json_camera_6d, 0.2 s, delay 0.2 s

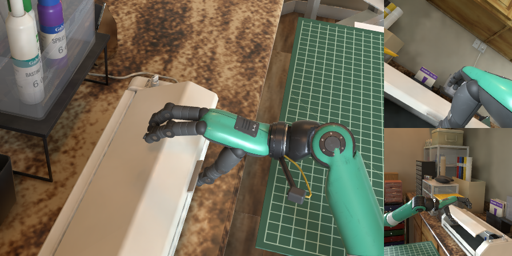R -26 48 982, -73 37 57, -64 -66 -39, 107, tips 21 -8 152, 30 119 154, 6 119 155. Camera 897, 7 -73 -68
{"arm": {"position": [-0.026, 0.048, 0.982], "rotation": [-0.234, 0.651, -0.722, -0.642, -0.661, -0.389], "gripper": 0.107, "thumb": [0.021, -0.008, 0.152], "index": [0.030, 0.119, 0.154], "middle": [0.006, 0.119, 0.155]}}

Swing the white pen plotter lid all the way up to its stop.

{"arm": {"position": [-0.058, -0.019, 0.932], "rotation": [-0.235, 0.653, -0.720, -0.717, -0.617, -0.325], "gripper": 0.097, "thumb": [0.021, 0.002, 0.154], "index": [0.030, 0.119, 0.154], "middle": [0.006, 0.119, 0.155]}}
